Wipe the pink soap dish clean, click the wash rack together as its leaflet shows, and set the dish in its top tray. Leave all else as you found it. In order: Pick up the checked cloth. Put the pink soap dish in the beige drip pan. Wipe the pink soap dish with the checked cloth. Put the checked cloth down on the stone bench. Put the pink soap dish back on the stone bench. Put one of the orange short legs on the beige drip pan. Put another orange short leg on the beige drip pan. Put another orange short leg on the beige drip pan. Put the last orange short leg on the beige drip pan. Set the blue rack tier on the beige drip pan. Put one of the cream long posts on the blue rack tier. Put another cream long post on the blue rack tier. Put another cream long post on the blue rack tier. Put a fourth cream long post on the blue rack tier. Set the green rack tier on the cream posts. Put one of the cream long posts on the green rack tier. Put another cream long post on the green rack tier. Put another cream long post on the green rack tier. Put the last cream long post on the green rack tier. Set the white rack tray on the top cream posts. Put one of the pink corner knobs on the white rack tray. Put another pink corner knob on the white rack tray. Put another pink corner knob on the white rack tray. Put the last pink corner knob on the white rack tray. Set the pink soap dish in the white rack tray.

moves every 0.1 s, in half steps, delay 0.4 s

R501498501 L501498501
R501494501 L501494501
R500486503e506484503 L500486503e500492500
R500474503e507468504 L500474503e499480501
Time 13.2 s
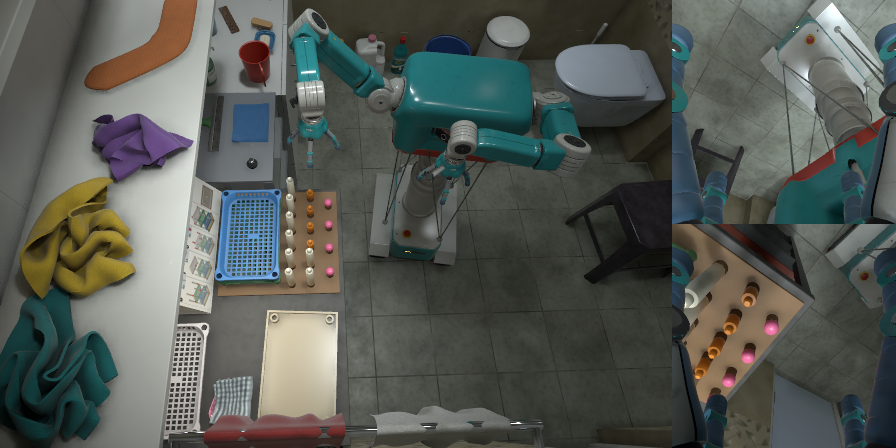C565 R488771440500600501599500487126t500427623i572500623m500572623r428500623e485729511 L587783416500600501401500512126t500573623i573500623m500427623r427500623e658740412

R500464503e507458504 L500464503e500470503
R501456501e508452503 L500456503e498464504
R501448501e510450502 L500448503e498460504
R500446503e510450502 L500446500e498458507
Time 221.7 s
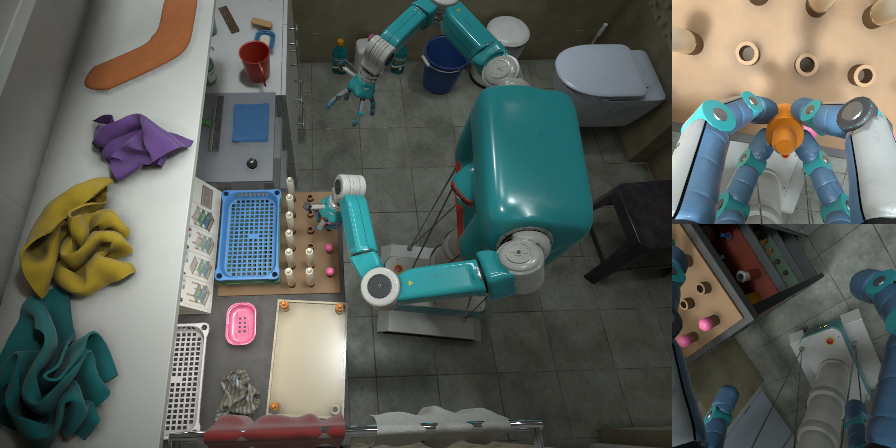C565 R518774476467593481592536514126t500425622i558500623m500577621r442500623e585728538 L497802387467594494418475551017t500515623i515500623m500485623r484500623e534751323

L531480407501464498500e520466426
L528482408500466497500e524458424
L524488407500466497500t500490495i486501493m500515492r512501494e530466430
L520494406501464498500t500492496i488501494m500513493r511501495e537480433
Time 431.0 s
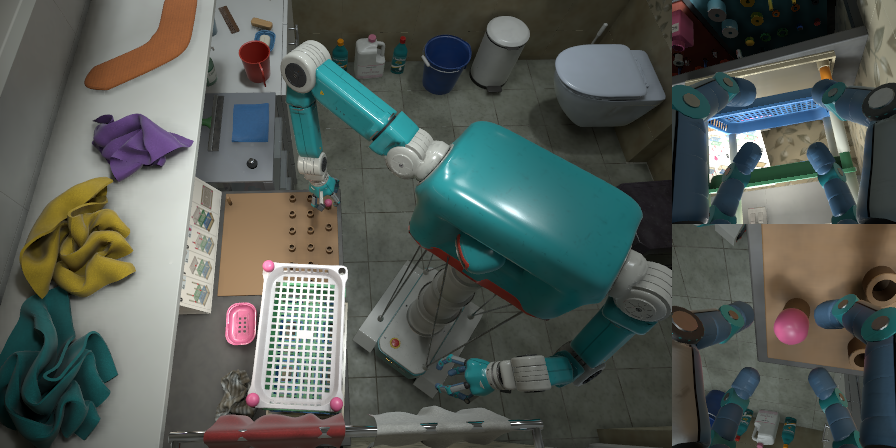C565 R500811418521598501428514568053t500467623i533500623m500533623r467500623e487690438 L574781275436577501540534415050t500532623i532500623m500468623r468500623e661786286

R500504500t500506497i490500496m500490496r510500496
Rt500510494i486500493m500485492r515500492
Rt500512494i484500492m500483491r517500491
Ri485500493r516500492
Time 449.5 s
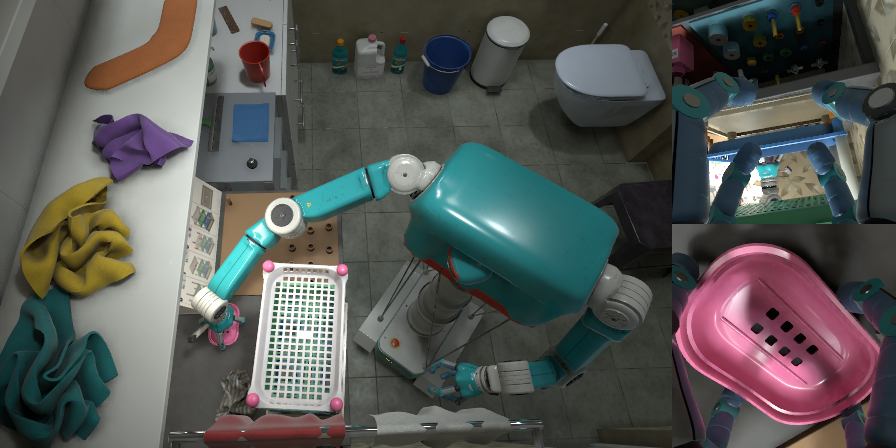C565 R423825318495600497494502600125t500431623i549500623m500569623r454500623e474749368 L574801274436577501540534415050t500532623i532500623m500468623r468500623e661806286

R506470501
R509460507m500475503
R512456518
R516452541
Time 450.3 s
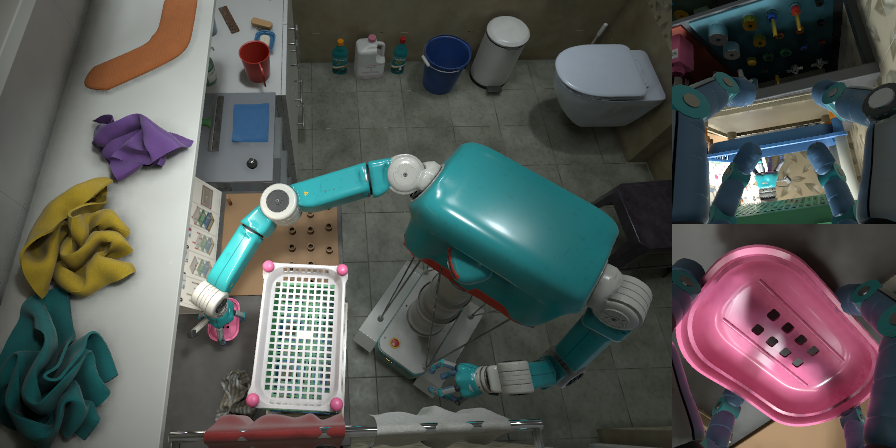C565 R426816321495600497494502600118t500434623i547500623m500566623r456500623e471743375 L574801274436577501540534415050t500532623i532500623m500468623r468500623e661806286

R539434576498500500500
R549428564
R557422555500502502500
R560418543
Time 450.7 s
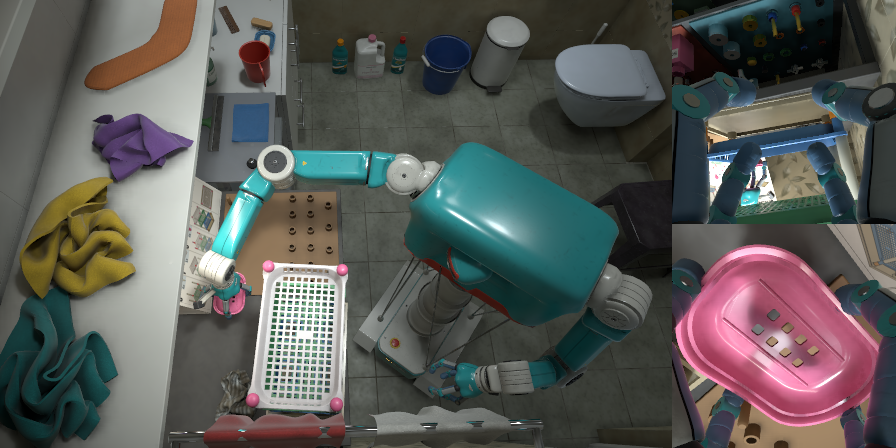C565 R430807336495600498495502600118t500434623i547500623m500566623r456500623e469734397 L574801274436577501540534415050t500532623i532500623m500468623r468500623e661806286

R563416537500502502500
R564418534
R564418534500502500500
R564416534498502502500
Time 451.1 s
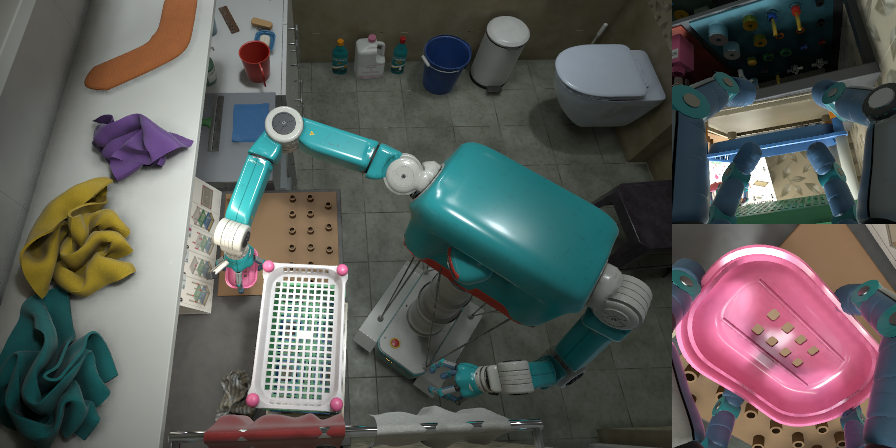C565 R442789352493600497496503600118t500434623i547500623m500566623r456500623e473720415 L574801274436577501540534415050t500532623i532500623m500468623r468500623e661806286

R562414531
R559412525500500502500
R555406514500502502500
R545402498500502502500
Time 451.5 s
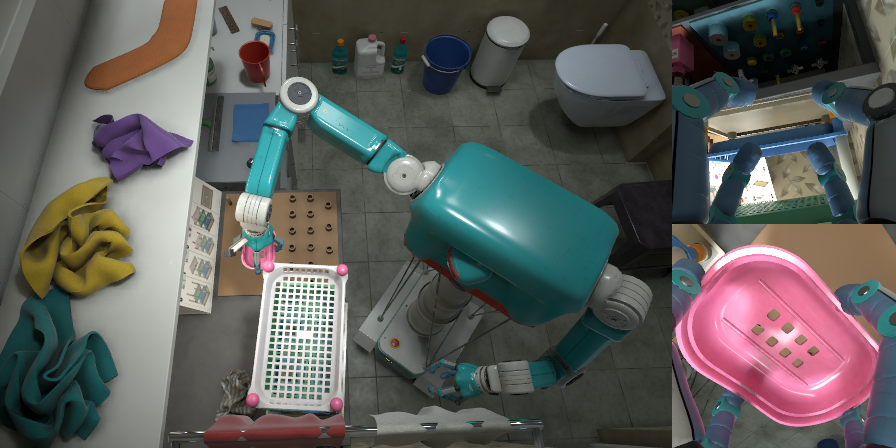C565 R456771359492600496498504600118t500434623i547500623m500566623r456500623e481708427 L574801274436577501540534415050t500532623i532500623m500468623r468500623e661806286

R536400487498502502500
R529398478498502502500
R528398472500502502500
R527398466500502502500
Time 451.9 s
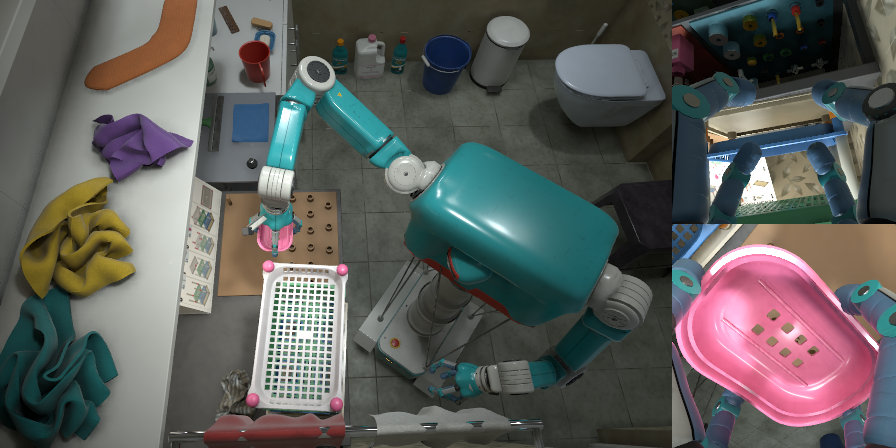C565 R468751363490599495499505600118t500434623i547500623m500566623r456500623e490700435 L574801274436577501540534415050t500532623i532500623m500468623r468500623e661806286

R526404459498502502500e454504416
R524430447e466488414
R524450435e478472414
R522472420502502498500e488466417
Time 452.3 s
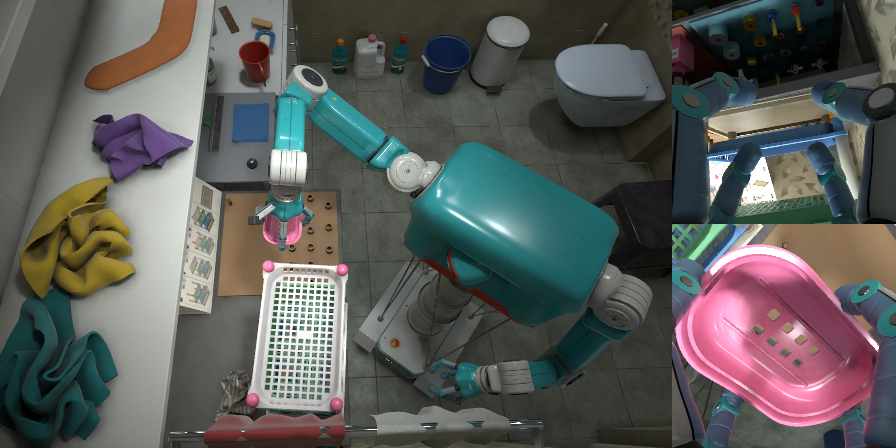C565 R475729357488599494500506600118t500434623i547500623m500566623r456500623e485702430 L574801275436577501540534415050t500532623i532500623m500468623r468500623e661806286

R522494406503502496500m499476503e496464417
R519510398503500494500e500468415
R517516395503500494500e508466416
R519518396501500496500e511472413
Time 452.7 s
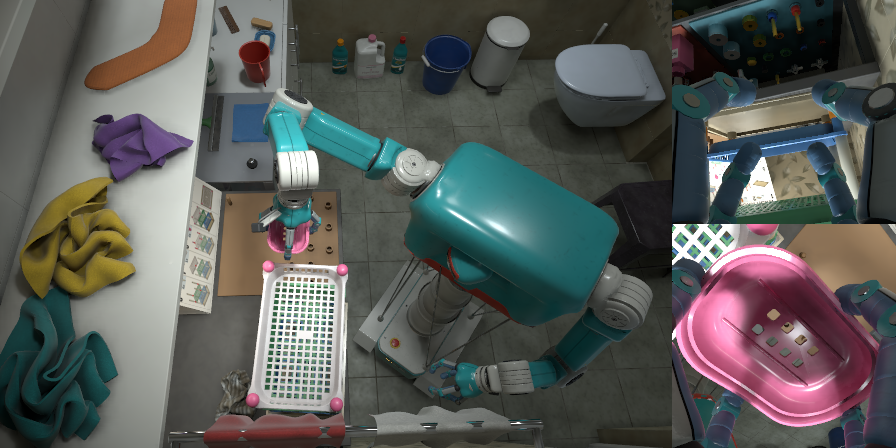C565 R480716344487599493500507600118t500434623i547500623m500566623r456500623e477700411 L574801274436577501540534415050t500532623i532500623m500468623r468500623e661806286

R519518398501502496500e511486409
R519524400501502494500
R516534403501500494500
R512544429
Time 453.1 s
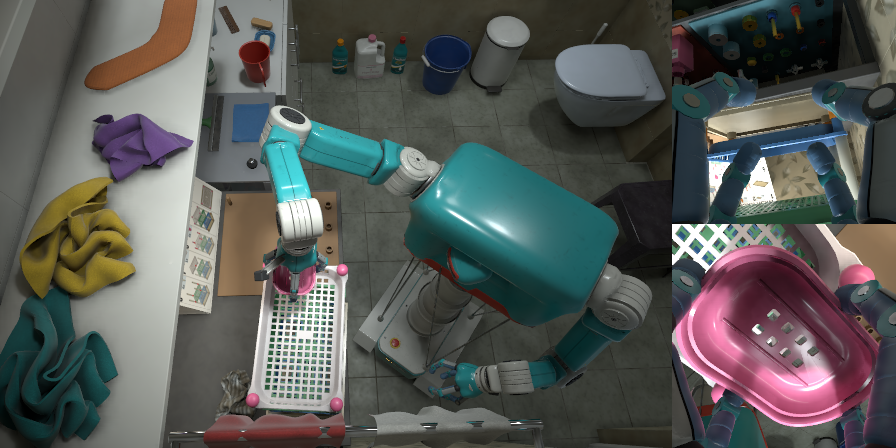C565 R483718321491600496502504600118t500434623i547500623m500566623r456500623e477692392 L574801274436577501540534415050t500532623i532500623m500468623r468500623e661807286

R507552467
R501544494
R499518504
hold
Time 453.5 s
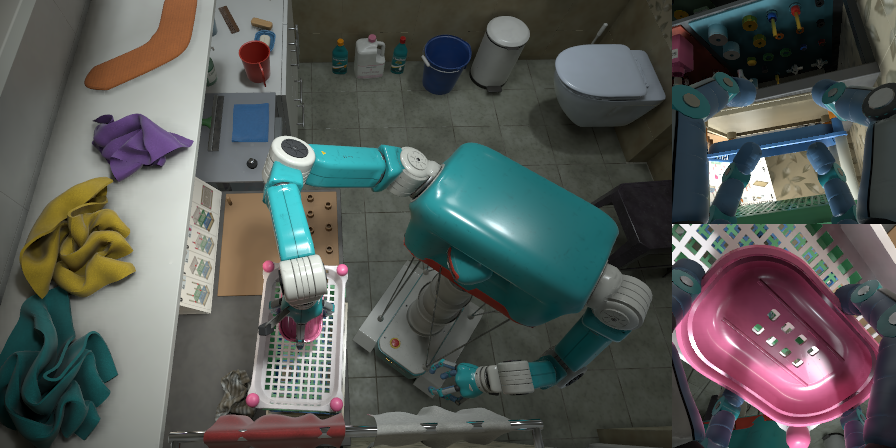C565 R487724302495600498503502600118t500434623i547500623m500566623r456500623e480691372 L574801274436577501540534415050t500532623i532500623m500468623r468500623e661807286

hold
hold
hold
R501496504
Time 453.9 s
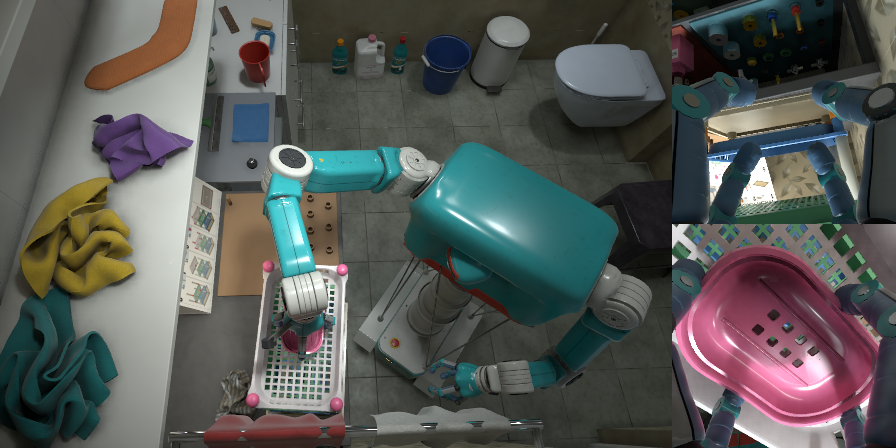C565 R487733298495600497502503600118t500434623i547500623m500566623r456500623e479695368 L574801274436577501540534415050t500532623i532500623m500468623r468500623e661807286

hold
Rm499477503
hold
hold
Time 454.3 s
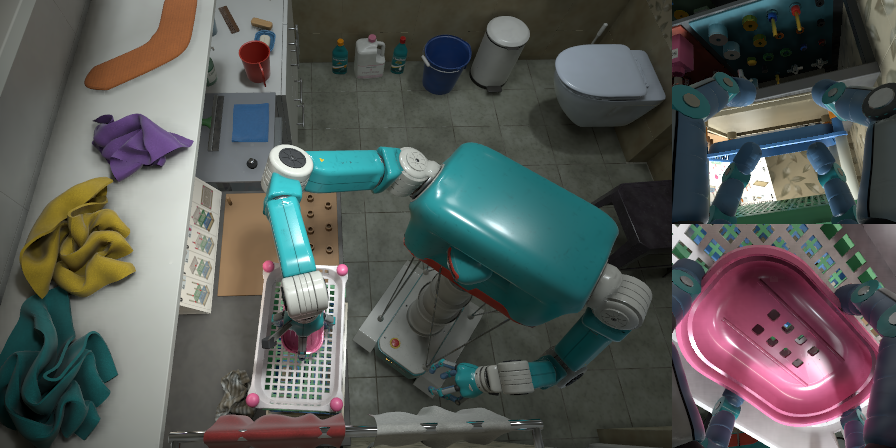C565 R487733298495600497502503600118t500434623i547500623m500566623r456500623e479695368 L574801274436577501540534415050t500532623i532500623m500468623r468500623e661807286

R496506501
R490514501502500498500
R492514501
R498510500
R502506500
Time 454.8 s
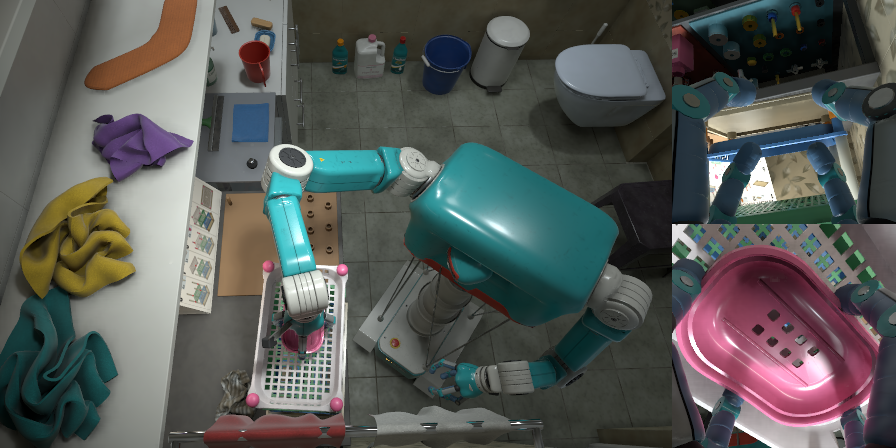C565 R487733298495600497502503600118t500434623i547500623m500566623r456500623e479695369 L574801274436577501540534415050t500532623i532500623m500468623r468500623e661807286

R502502502
R500500502
Rm499477504
Rm499477504
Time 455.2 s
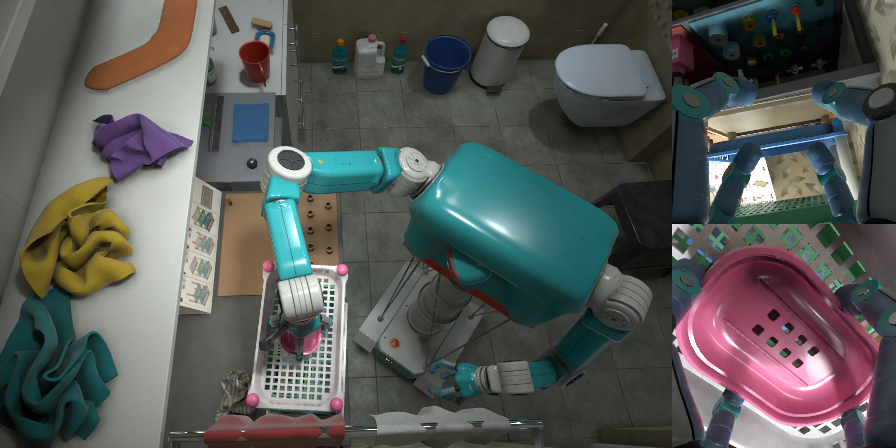C565 R486736298496600498502502600118t500434623i547500623m500566623r456500623e478696369 L574801274436577501540534415050t500532623i532500623m500468623r468500623e661807286

Rm499477504
R502498500m499477503
Rm499476503
R502500500m499477503
R502502502m499477504
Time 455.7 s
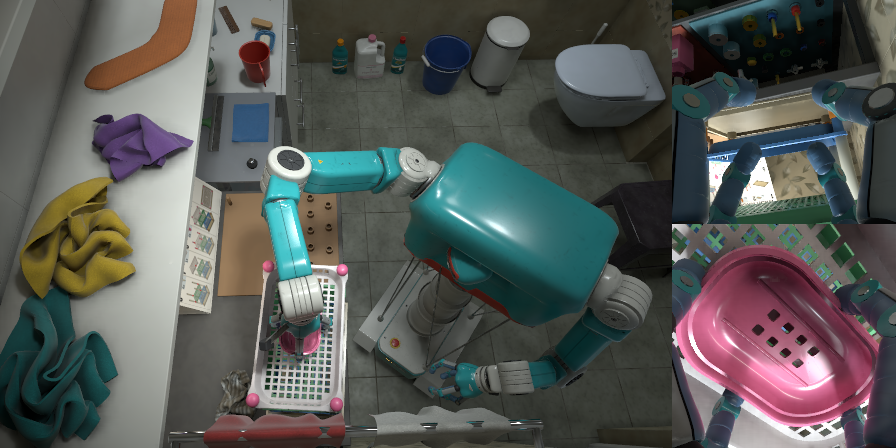C565 R486737298496600498502502600118t500434623i547500623m500566623r456500623e478697369 L574801274436577501540534415050t500532623i532500623m500468623r468500623e661807286

R502498502m499477504
Rm499477504
Rm499477503
Rm499477503
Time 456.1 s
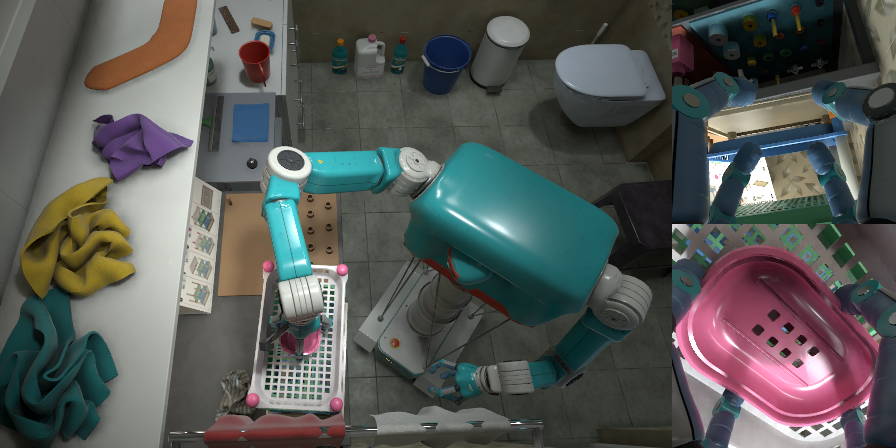C565 R486737298496600498502502600118t500434623i547500623m500566623r456500623e478697369 L574801274436577501540534415050t500532623i532500623m500468623r468500623e661807286

Rm499477503
Rm499477503
Rt500516502i481500498m499483504r519500497
Rt500504503i509500500m500499502r491500500
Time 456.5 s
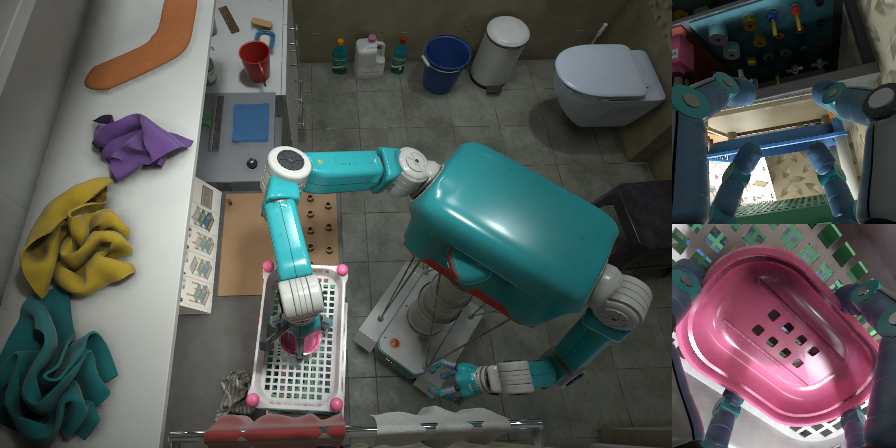C565 R486737298496600498502502600118t500435623i547500623m500566623r456500623e478697369 L574801274436577501540534415050t500532623i532500623m500468623r468500623e661807286

Rt500506503m500497502
Ri509500499m500497502r491500500
Rt500506503i509500499m500497502r491500499
Rt500506503i505500500
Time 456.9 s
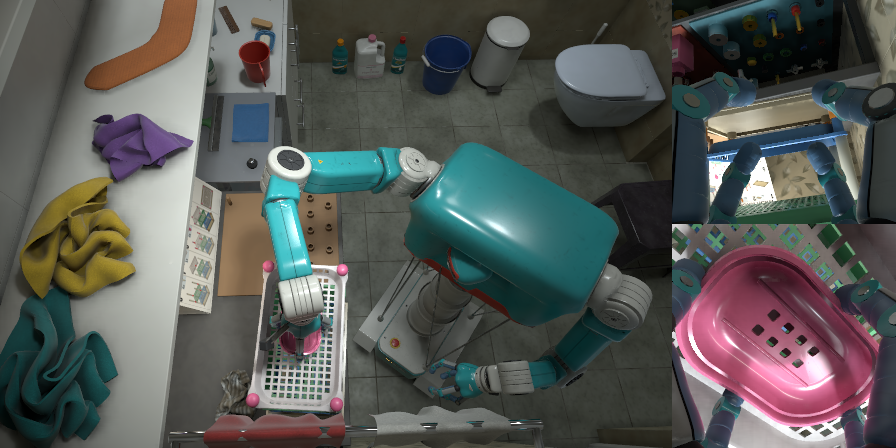C565 R486737298496600498502502600118t500434623i547500623m500566623r456500623e478697369 L574801274436577501540534415050t500532623i532500623m500468623r468500623e661807286

Rm500497502r495500500
hold
hold
hold
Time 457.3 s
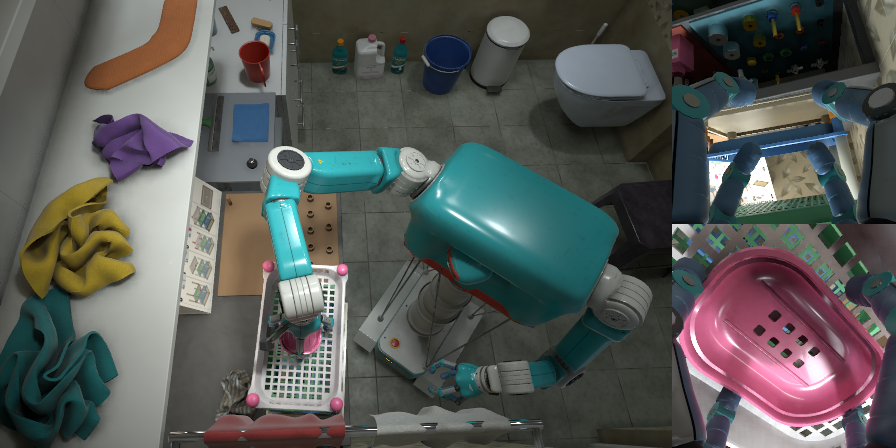C565 R486737298496600498502502600123t500434624i556500623m500571623r447500623e478696369 L574801274436577501540534415050t500532623i532500623m500468623r468500623e661807286

Rt500491497i499500500m500501499
Rm500507497
Rt500487495m500508496
Rt500490495m500506497
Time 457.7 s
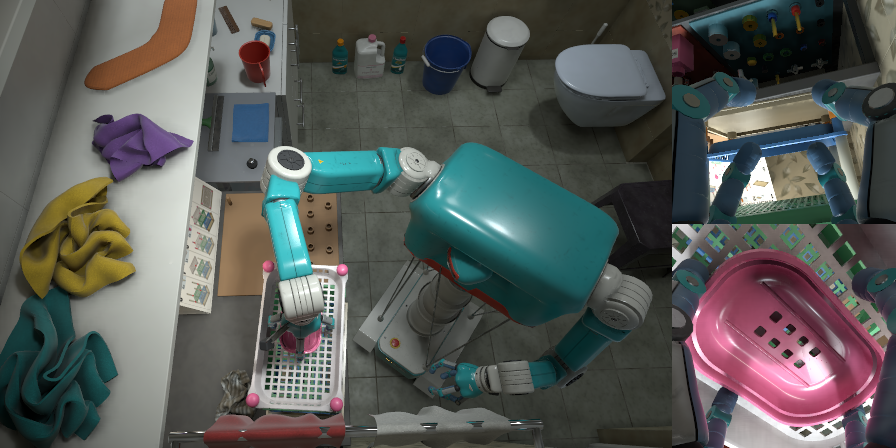C565 R486737298496600498502502600124t500436626i559500623m500573623r442500623e478697369 L574801274436577501540534415050t500532623i532500623m500468623r468500623e661807286

Rt500491495i501500500m500501499r499500500
Rt500493496m500499501
Rm500498501
Rt500497498
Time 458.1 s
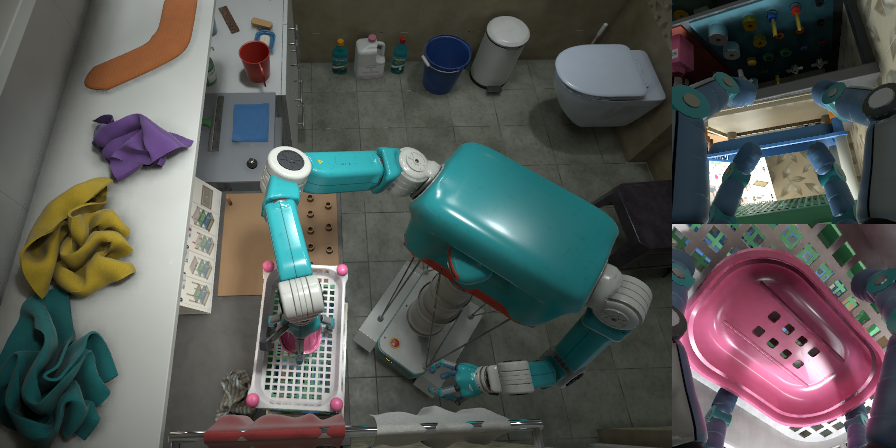C565 R486737298496600498502502600126t500428623i559500623m500576621r442500623e478697369 L574801274436577501540534415050t500532623i532500623m500468623r468500623e661807286

Rt500497498
Rt500498499
hold
hold
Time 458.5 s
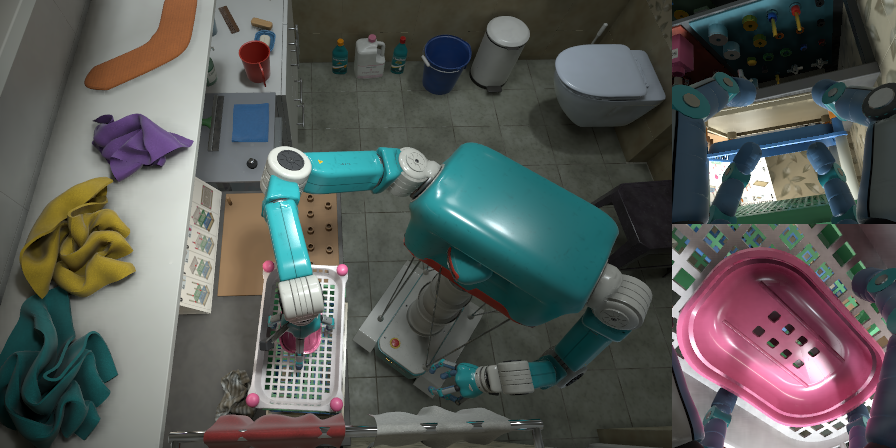C565 R486737298496600498502502600126t500416617i559500623m500579620r441500623e478697369 L574801274436577501540534415050t500532623i532500623m500468623r468500623e661807286

hold
R500472502
R502444502
R503426507498500502500
R506420513497500504500e519458509
R513426534491500507500e515452539
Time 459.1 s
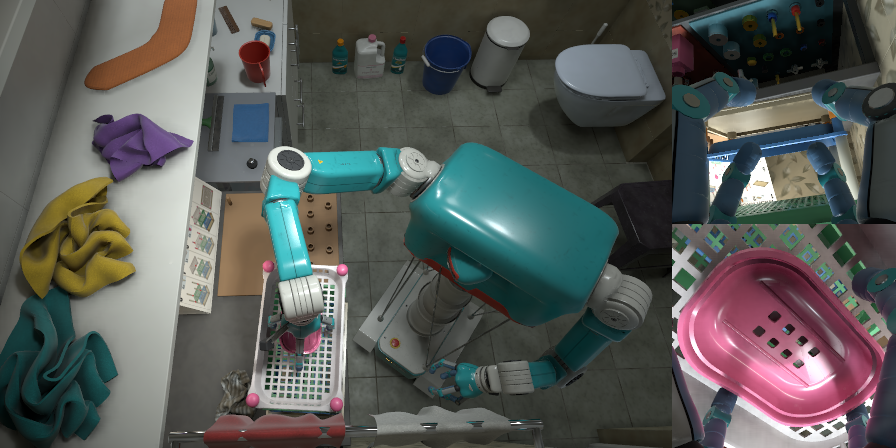C565 R486737298496600498502502600126t500414616i559500623m500578620r441500623e478697369 L574801274436577501540534415050t500532623i532500623m500468623r468500623e661807286

R520436557484500510500
R522446572480500511500
R522454572480500513500
R522462560484500512500
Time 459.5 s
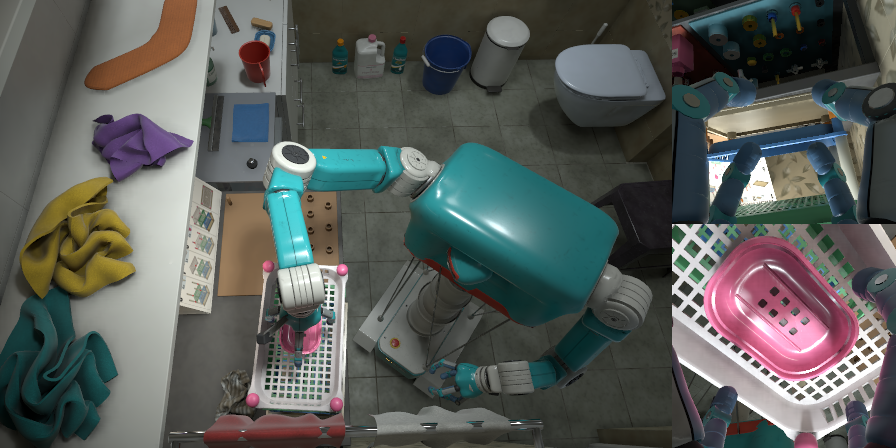C565 R486723299495600497502503600126t500414616i559500623m500578620r441500623e481690369 L574801274436577501540534415050t500532623i532500623m500468623r468500623e661807286

R518468545487500508500
R508482525
hold
hold
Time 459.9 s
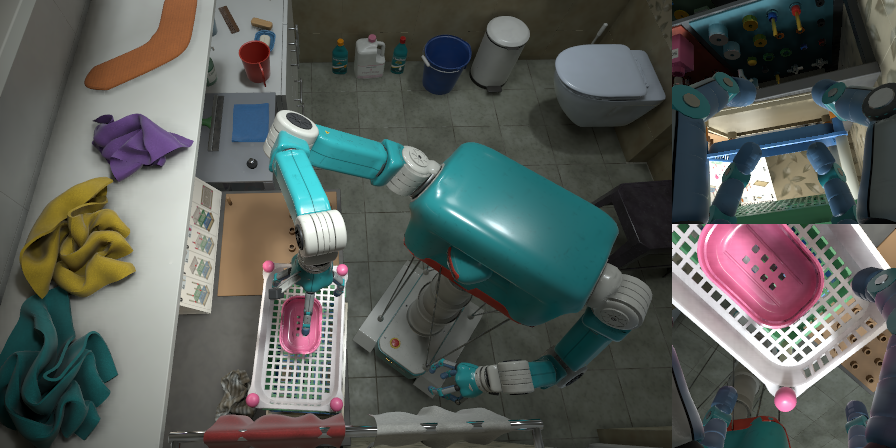C565 R490711312486598484501517599126t500414616i559500623m500578620r441500623e481685385 L574801275436577501540534415050t500532623i532500623m500468623r468500623e661807286

hold
hold
R502498502
hold
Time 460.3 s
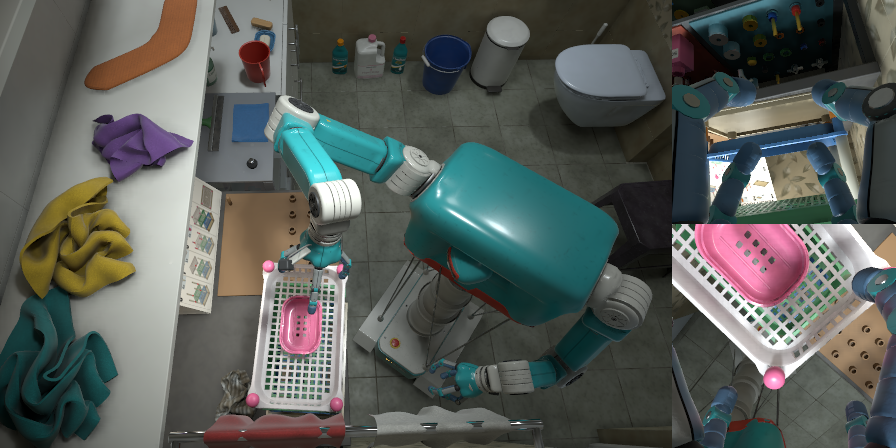C565 R493707318482596478501523597126t500414616i559500623m500578620r441500623e481684392 L574801275436577501540534415050t500532623i532500623m500468623r468500623e661807286

R502498500
R502498500
hold
hold
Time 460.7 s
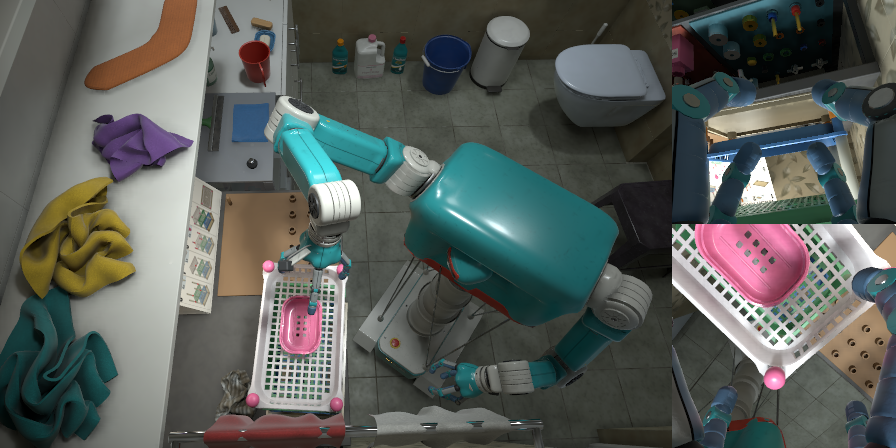C565 R493707318483596478501522597126t500414616i559500623m500578620r441500623e481684392 L574801274436577501540534415050t500532623i532500623m500468623r468500623e661807286

hold
hold
hold
hold
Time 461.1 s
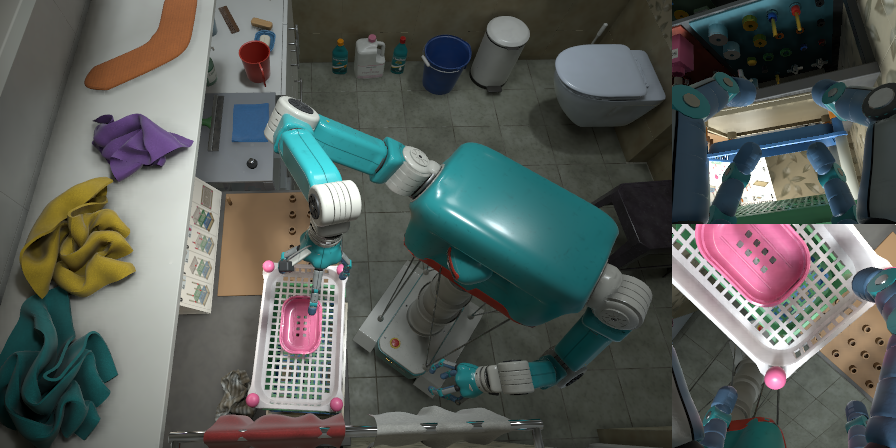C565 R493707318483596478501522597126t500414616i559500623m500578620r441500623e481684392 L574801274436577501540534415050t500532623i532500623m500468623r468500623e661807286

hold
hold
hold
hold
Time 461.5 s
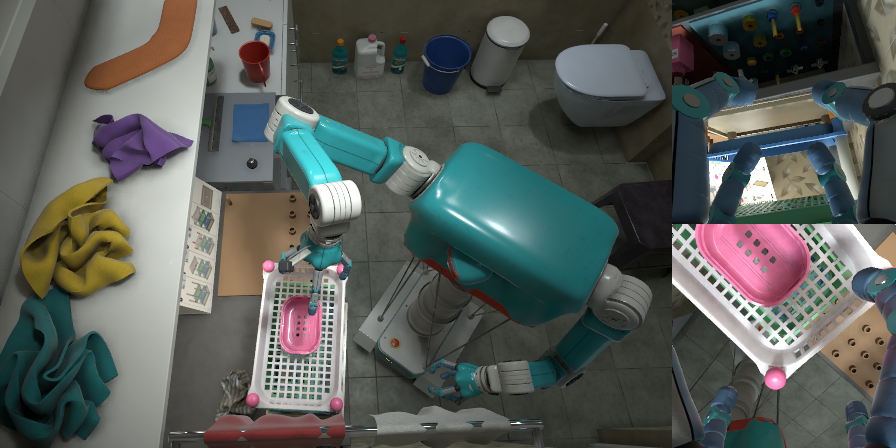C565 R493707318483596478501522597126t500414616i559500623m500578620r441500623e481684392 L574801274436577501540534415050t500532623i532500623m500468623r468500623e661807286

done
